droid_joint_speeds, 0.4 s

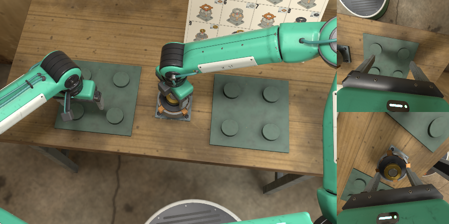R joints 114 9 -121 98 -67 62 136, 536 24 101, -1 0 -100, -87 -50 1, 75. L joints 107 56 -109 111 97 -82 38, 539 293 122, -1 0 -100, 25 97 0, 102. Torso joints 589. Camera 144 94 1049, 34 -5 -94, -14 -99 0

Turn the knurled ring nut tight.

[0.22, 0.08, 0.19, -0.03, 0.23, 0.28, -0.10, 0.31, 0.00, 0.00, 0.00, 0.00, 0.00, 0.00, 0.00, 0.08, 0.000]
